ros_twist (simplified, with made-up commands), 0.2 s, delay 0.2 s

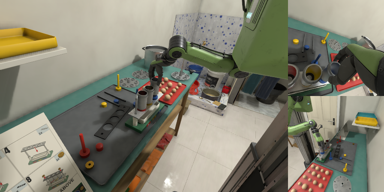R 358 -334 195, 0 0 -100, 69 -72 0, 46, tips 16 15 124, 24 76 125, 6 76 125, -10 43 56. Base. Camera 218 346 545, 23 -81 -55, -95 -32 7

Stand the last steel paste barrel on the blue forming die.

twist: {linear: {x: 0.000, y: 0.001, z: -0.020}, angular: {x: 0.04, y: -0.03, z: 0.04}}
gripper: {position: 0.032}
thumb: {thumb_x: 0.000, thumb_y: 0.000, thumb_z: 0.000}
index: {index_x: 0.000, index_y: 0.000, index_z: 0.000}
middle: {middle_x: 0.000, middle_y: 0.000, middle_z: 0.000}
ring: {ring_x: 0.000, ring_y: 0.000, ring_z: 0.000}
cmd_vel: {linear: {x: 0.000, y: 0.000}, angular: {z: 0.00}}
